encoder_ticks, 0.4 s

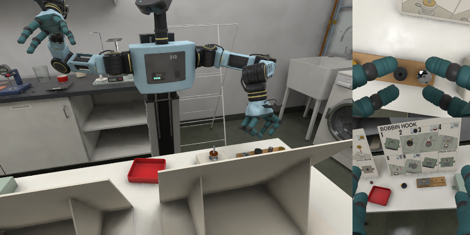R joints 97 120 -33 129 -66 81 -62, 316 -403 445, 86 1 -51, -7 -99 -14, 112, tips 19 -66 131, 19 66 131, -19 66 131, -19 -66 131. L joints 77 52 -73 102 -114 85 -38, 561 238 111, 36 4 -93, 8 -100 -1, 26, tips 19 21 109, 19 -21 109, -19 -21 109, -19 21 109. Torso joints 676. Base. Camera 1021 -173 485, -87 20 -46, 25 97 -4
3148,3412,1667,3514,1294,2972,1345,112,19,-66,131,19,66,131,-19,66,131,-19,-66,131,2920,2640,1217,3206,750,3016,1620,26,19,21,109,19,-21,109,-19,-21,109,-19,21,109,676,0,0,2048

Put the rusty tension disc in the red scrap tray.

3148,3413,1666,3514,1295,2971,1344,112,19,-66,131,19,66,131,-19,66,131,-19,-66,131,2943,2490,1207,3180,759,3024,1566,26,19,21,109,19,-21,109,-19,-21,109,-19,21,109,676,0,0,2048
